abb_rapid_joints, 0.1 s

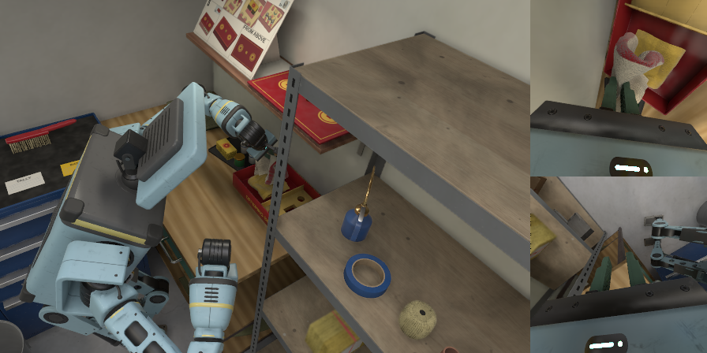R joints 105 51 -61 137 -83 109 -10, 352 -210 151, 0 -1 -100, -100 -8 0, 26. L joints 135 57 -98 112 -116 96 -3, 560 371 196, 41 41 -81, -68 -45 -57, 9. Torso joints 370. Base. Camera 354 -795 1182, 12 72 -68, 99 -9 9
T_ROB_R: MoveAbsJ [105.3,51.1,-60.7,137.1,-83.1,109.0,-9.7], vmax, fine, tool0;
T_ROB_R: g_MoveTo 26.1;
T_ROB_L: MoveAbsJ [135.3,57.3,-97.8,111.6,-115.6,96.4,-3.3], vmax, fine, tool0;
T_ROB_L: g_MoveTo 8.5;
Set_torso [369.6];
Set_base [0.0,0.0,0.0];

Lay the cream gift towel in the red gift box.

T_ROB_L: MoveAbsJ [133.3,56.4,-98.6,104.6,-120.0,91.2,-9.6], vmax, fine, tool0;
T_ROB_L: g_MoveTo 4.2;
Set_base [-0.2,0.1,0.0];
